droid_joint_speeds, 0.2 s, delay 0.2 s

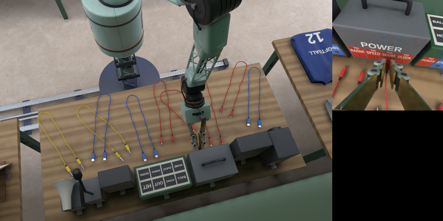R joints 68 62 122 21 -44 2, 259 -774 64, 0 -64 -77, -100 0 0, 11. Torso joints 286. Base. Camera -7 -1044 1302, 12 37 -92, 97 -25 2

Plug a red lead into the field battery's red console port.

[0.02, 0.00, -0.06, 0.00, 0.06, -0.03, 1.00, 0.000, 0.000, 0.000, 0.00]
